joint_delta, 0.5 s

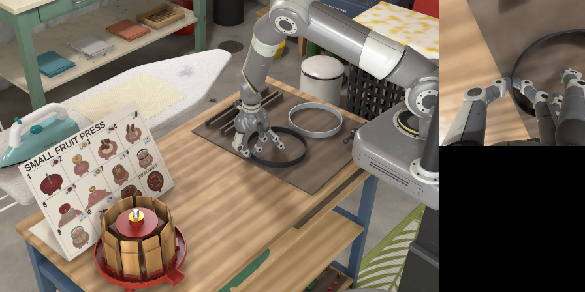R joints -32 61 -26 101 38 35 72, 579 91 32, -1 -2 -100, -27 -96 3, 0, tips 0 -11 175, 30 102 172, 0 7 178, -30 105 172. Torso joints 931. Base. Camera -523 1233 1266, 59 -53 -61, -67 -74 0

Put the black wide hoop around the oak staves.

R301638315359274752709500t500525486i500492503m500461474r500501500 B500500500
